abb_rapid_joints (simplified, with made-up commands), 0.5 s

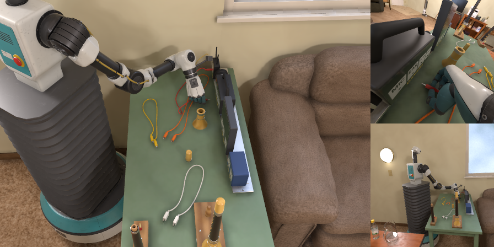R joints 27 12 53 -26 -95 140, 438 -469 763, 19 -23 -96, -77 -64 0, 0, tips 18 35 106, 19 55 108, 6 45 63, -10 43 56, -22 42 51. Torso joints 380. Base. Camera -580 -967 1922, 56 33 -76, 52 -86 1
MoveAbsJ [26.7,12.3,53.4,-26.1,-95.5,140.4], v10, fine, tool0;
g_MoveTo 0.0;
Set_thumb [17.6,35.0,106.2];
Set_index [18.9,54.8,107.9];
Set_middle [6.2,45.1,62.5];
Set_ring [-10.4,42.6,55.8];
Set_little [-22.1,41.8,50.8];
Set_torso [379.8];
Set_base [0.0,0.0,0.0];

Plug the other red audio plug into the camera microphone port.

MoveAbsJ [26.6,12.4,52.3,-25.9,-94.2,140.5], v20, fine, tool0;
g_MoveTo 3.5;
Set_thumb [17.3,31.7,107.0];
Set_index [18.7,58.0,107.9];
Set_middle [6.3,44.4,63.3];
Set_ring [-10.7,42.8,55.5];
Set_little [-21.7,41.7,50.8];
